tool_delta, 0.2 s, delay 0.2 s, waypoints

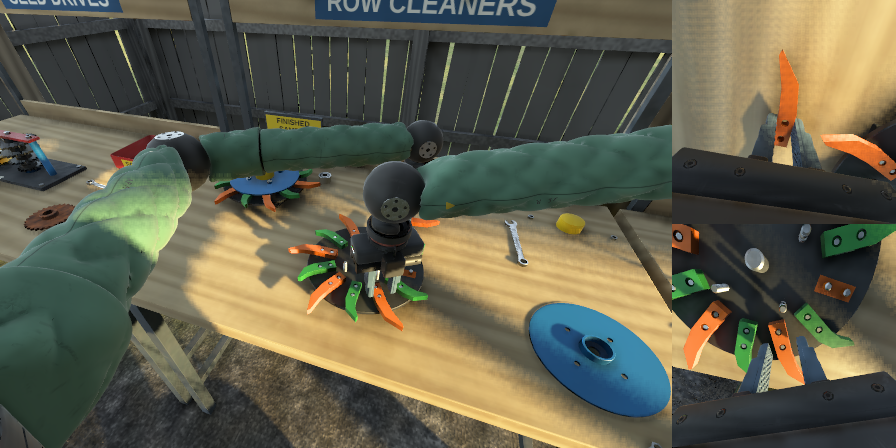R 82 448 365, 0 100 0, 98 0 20, 32. L 185 486 622, 0 100 0, -38 0 -92, 19. Base. Camera 515, 0 63 78, 100 0 0

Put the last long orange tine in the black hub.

R465575470500500514534 L510550450501500500481 B500500500
